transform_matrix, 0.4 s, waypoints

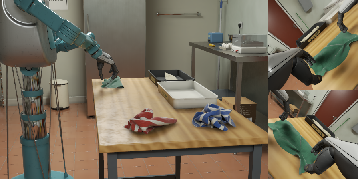R 431 -114 59, -1 7 -100, 99 13 0, 45, tips 15 17 125, 21 77 125, 4 77 125. L 433 97 60, -1 -9 -100, -99 15 0, 45, tips 15 -17 124, 21 -77 125, 4 -77 126. Base. Camera 305 -2220 437, 13 97 -21, 99 -13 -1
right matrix: -0.134 0.991 -0.011 0.431 0.989 0.135 0.067 -0.114 0.068 -0.002 -0.998 0.059; gripper: 0.045; thumb: 0.015 0.017 0.125; index: 0.021 0.077 0.125; middle: 0.004 0.077 0.125
left matrix: -0.146 -0.989 -0.010 0.433 -0.985 0.146 -0.088 0.097 0.089 -0.003 -0.996 0.060; gripper: 0.045; thumb: 0.015 -0.017 0.124; index: 0.021 -0.077 0.125; middle: 0.004 -0.077 0.126
base: 0.000 0.000 0.000

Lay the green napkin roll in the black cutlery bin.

right matrix: -0.135 0.991 -0.001 0.436 0.988 0.135 0.070 -0.121 0.069 0.008 -0.998 0.067; index: 0.021 0.078 0.125
left matrix: -0.146 -0.989 -0.005 0.438 -0.985 0.146 -0.089 0.100 0.089 -0.008 -0.996 0.068; gripper: 0.046; thumb: 0.015 -0.016 0.124
